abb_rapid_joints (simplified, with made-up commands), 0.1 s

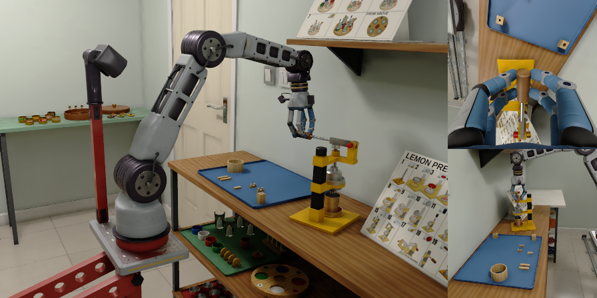R joints -2 25 78 -7 75 -15, 903 -9 1097, 4 -12 -99, 95 32 0, 17, tips 19 -14 147, 18 19 146, -18 17 146, -18 -15 146. Torso joints 346. Base. Camera -99 -1177 1449, 49 83 -26, 87 -50 1
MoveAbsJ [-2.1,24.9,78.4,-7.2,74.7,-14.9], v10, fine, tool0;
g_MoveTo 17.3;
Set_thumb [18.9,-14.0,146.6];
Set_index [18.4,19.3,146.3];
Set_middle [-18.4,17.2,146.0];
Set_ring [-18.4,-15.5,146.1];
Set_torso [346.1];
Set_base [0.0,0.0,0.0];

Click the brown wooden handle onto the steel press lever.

MoveAbsJ [-0.9,25.4,77.5,-7.2,74.8,-16.1], v80, fine, tool0;
g_MoveTo 2.6;
Set_thumb [18.8,1.7,139.9];
Set_index [18.4,-3.4,136.6];
Set_middle [-18.4,-3.5,137.2];
Set_ring [-18.4,4.3,137.4];
